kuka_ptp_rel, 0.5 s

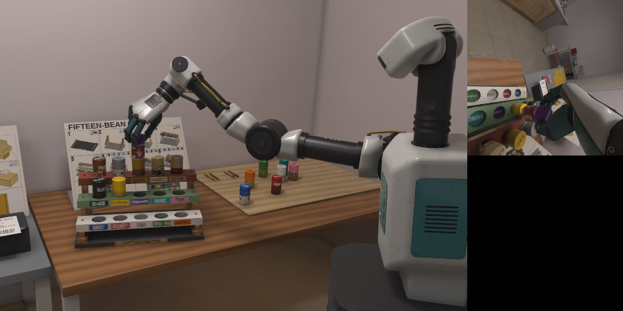R joints 89 11 44 33 -94 -77, 732 -279 286, 44 -16 -88, 35 94 0, 32, tips 16 22 124, 24 69 126, 6 69 125, -10 43 56, -22 42 51. Torso joints 290. Base. Camera 240 888 612, 17 -94 -28, -98 -19 4

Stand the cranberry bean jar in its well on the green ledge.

PTP_REL {A1 -12.85, A2 0.90, A3 9.35, A4 2.04, A5 3.62, A6 -0.25}
GRIP(17.2)
